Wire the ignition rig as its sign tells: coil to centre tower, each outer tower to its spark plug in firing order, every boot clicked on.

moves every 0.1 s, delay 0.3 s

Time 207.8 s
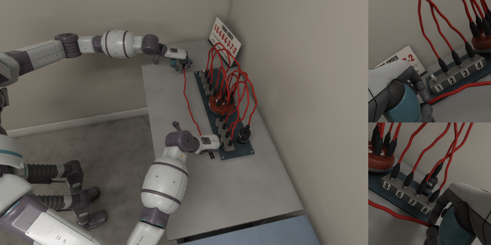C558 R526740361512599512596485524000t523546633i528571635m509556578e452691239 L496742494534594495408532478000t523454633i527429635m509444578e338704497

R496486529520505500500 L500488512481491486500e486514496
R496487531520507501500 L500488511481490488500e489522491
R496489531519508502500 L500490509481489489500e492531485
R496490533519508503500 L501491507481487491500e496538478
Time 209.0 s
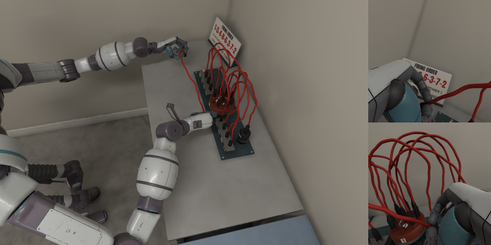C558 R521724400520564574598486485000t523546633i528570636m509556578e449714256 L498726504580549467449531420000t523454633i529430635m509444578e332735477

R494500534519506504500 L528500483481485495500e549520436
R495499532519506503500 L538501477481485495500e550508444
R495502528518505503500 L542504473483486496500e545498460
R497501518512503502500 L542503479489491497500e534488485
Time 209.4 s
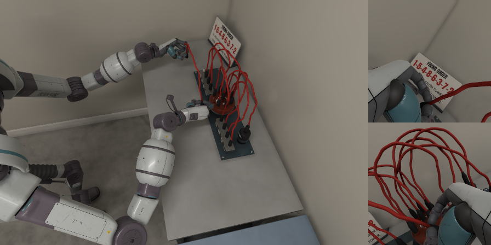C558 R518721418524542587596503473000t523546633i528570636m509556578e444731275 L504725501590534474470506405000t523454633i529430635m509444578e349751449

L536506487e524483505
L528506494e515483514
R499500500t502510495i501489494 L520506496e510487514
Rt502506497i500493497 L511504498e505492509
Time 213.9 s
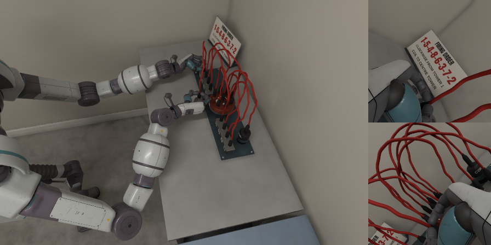C558 R517721427527524593594513469000t523545633i527571636m509556578e438740285 L527738492595525482486485402000t524454632i528429635m509445582e363745447

R505496502499515500500t502508497 L488496502t500502500i499499500
R507498503500520500500 L481496503i500501500
R507498504500523499500t502509496i502491495e487513548 L475494504t500499500i500501500
R506499504500524499500t502511495i502490494e489508550 L473493503500501500500
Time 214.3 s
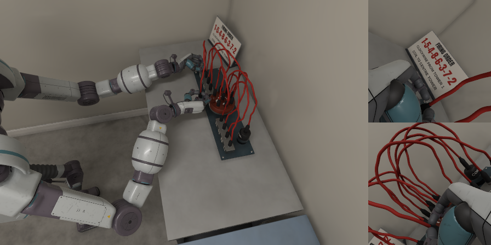C558 R518720427536525590591513460000t523545633i527571636m509556578e437741288 L525737492595525482486485402009t524463633i526421635m509446593e362745448

R506499504500524500500t502512494i502488494e490504551 L470492499500507500500
R506500504500524500500t503513494i503487493e491501552 L470491494501514499500
R507499505499524500500t503514493i503486492e493496552 L474493492501516499500
R507500506499524500500e495492553 L481495491501514500500
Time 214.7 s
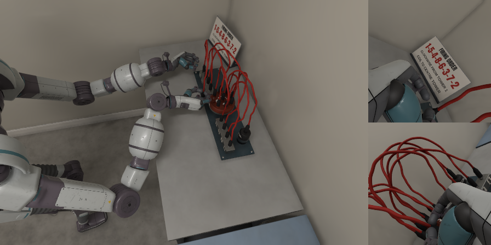C558 R522719428562525575575512435000t523545633i527570636m509556579e432746305 L515734493595525481485485402008t524462633i526422635m509446593e354748451

R508500505500524500500t503514493e496487553 L488497491501511500500
R508501505500524500500e497483552 L491499491500508500500
R509501505500524500500e499478552
R510502506499523500500e506471547 L498500499500502500500
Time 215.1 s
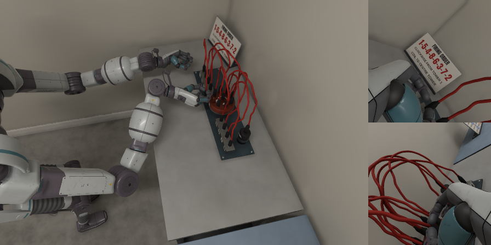C558 R526719428582525551550511414000t523546633i529570636m509556579e429745326 L505731489590525464467487407008t524462633i526422635m509446593e339744465

R513502506499518500500e514468535
R515501504500513500500e518468523
R517503502500507500500e517475511
R516501501e512483506
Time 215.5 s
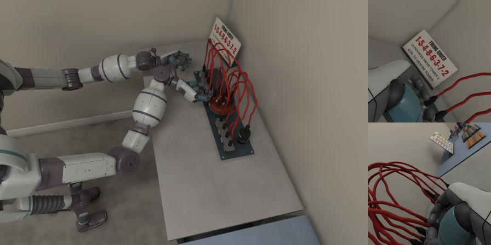C558 R531719429594525522520510403000t523546633i528570636m509556579e429737345 L503731487588524460462487409008t524462633i526422635m509446593e335741470

R510502500
hold
Rt503511495i501490494
R499500500500500501500t502507497i500493496
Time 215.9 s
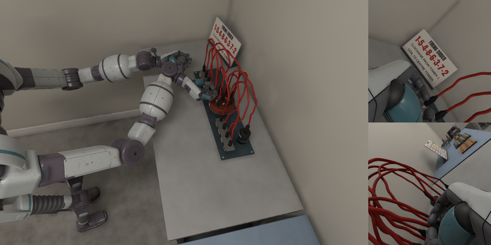C558 R537720429596524513511510401000t523546633i528570636m509556579e435726352 L504731487588524459461487409008t524462633i526422635m509446593e335741471

R500500500
hold
Rt502507497
hold
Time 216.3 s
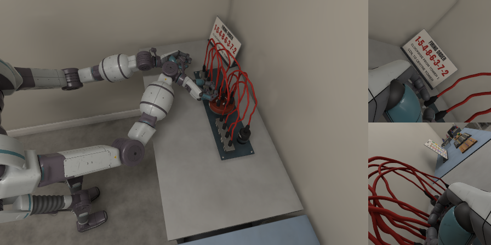C558 R537720430596525514511510401000t523545633i528570636m509556579e435726352 L504731487588524459461487409008t524462633i526422635m509446593e335741471

hold
R501502499502500501500
R502504499503500501500
R502506500
R500507500501500500500
R500508500
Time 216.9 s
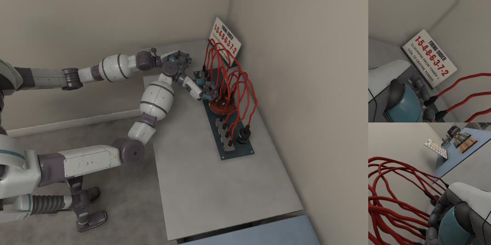C558 R538721429596526514511512401000t523545633i527570636m509556579e435726352 L504731487588524459461487409008t524462633i526422635m509446593e335741471

R500507500
R500504500
hold
hold
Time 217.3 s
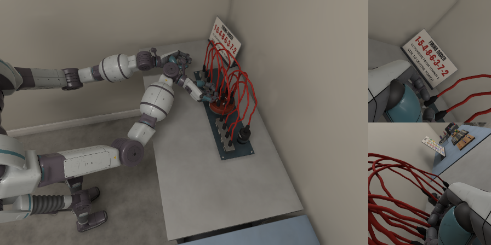C558 R538724429596525514511514402000t523545633i527570636m509556579e434727352 L504731487588524459461487409008t524462633i526422635m509446593e335741471

R499506500e502500498
R498512500t503510495i502490495e503500496
R498515499t503512494i502488493
R498516499t503514494i503487493
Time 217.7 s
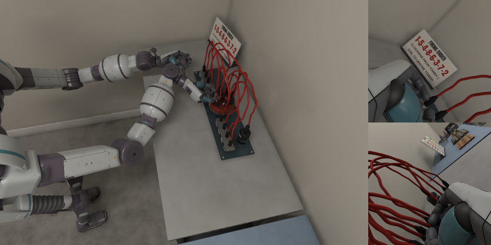C558 R538724429596525514511514402000t523545633i527570636m509556579e434727352 L504731487588524459461487409008t524462633i526422635m509446593e335741471

R499519500t503516492i503485491
R500521501t503518490i503483489
R501520500t502521489i502480488
Rt503523487i504478486
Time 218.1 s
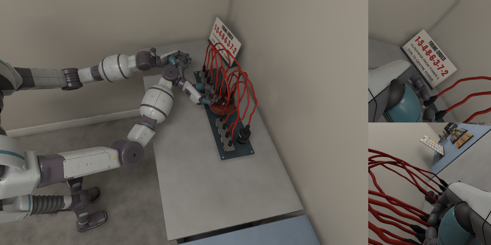C558 R537728429596524514511514402000t525545633i529570636m509556579e434727351 L503730486588524459461487409008t524462633i526422635m509446593e335741471

Rt503525485i504477484
hold
hold
hold
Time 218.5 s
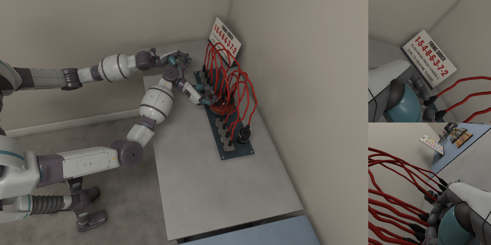C558 R537729429596524514511514402000t525545633i528570636m509556579e434728351 L503730486588524459461487409008t524462633i526422635m509446593e335741471

hold
R500512500 L497501500t500502500i500498500
R500507500t502519489i502483488m500499503 L490499499t500505500i499495500
R499503500t500504496i500497495m500498508 L481498497t500509501i499492500
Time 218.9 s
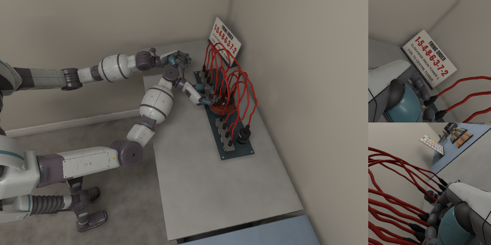C558 R537729429596524514511514402000t525545633i528570636m509556579e434728351 L503730486588524459461487409008t524462633i526422635m509446593e335741471

R499500500t499492501i498508499m500500510 L475496496t501510501i499490500
R498498499t499490501i497511500m500501509 L472494494t500511503i498489503e472502506
R495498499t499490502i497510501m500500507 L471494494t500508503
R488496498t500496500i499505500 L470494495
